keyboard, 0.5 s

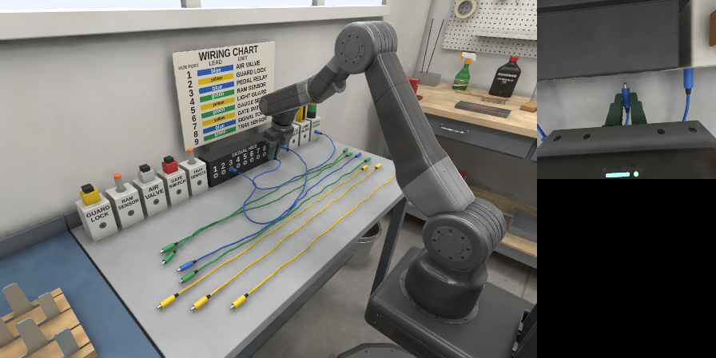R 23 508 1027, -18 97 18, 69 0 72, 11. Base. Camera 556, 1 51 86, 100 -1 0

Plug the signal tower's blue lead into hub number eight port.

> a7 w7 k1 x11
